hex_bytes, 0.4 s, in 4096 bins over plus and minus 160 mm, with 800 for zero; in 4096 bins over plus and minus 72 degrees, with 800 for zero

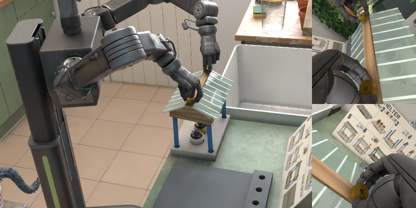R 43 810 1301, -2 100 2, 93 2 -38, 19, tips 11 24 104, 20 56 105, 5 55 104, -9 34 48, -18 34 44. L 114 809 1500, 0 100 3, -3 -3 100, 19, tips 13 -23 104, 20 -55 105, 5 -55 105, -8 -34 48, -18 -34 44. Base. Camera 1043, -5 53 84, 100 8 0

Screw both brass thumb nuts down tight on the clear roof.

8087FC7FA7F6801B87F2A8118008028008008008008008007FE80F7F18008008008087FB8108067FEB8DF238008008008008008008008008007FA7F47F67FB7F07F3800800800
